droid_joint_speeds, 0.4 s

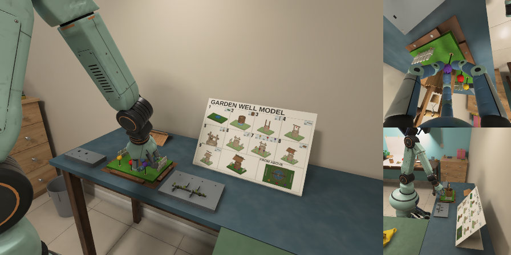R joints 20 2 142 -106 -23 -26, 348 -49 67, 40 19 -90, -46 89 -1, 18, tips 0 -16 147, 15 9 147, -15 8 147. Torso joints 184. Base. Camera -148 -398 454, 87 31 -37, 35 -94 4

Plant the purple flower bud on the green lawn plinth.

[-0.01, 0.04, 0.00, 0.10, 0.02, -0.10, 0.89, 0.000, 0.000, 0.000, 0.000, 0.000, 0.000, 0.000, 0.000, 0.000, 0.000, 0.000, 0.000, 0.000]
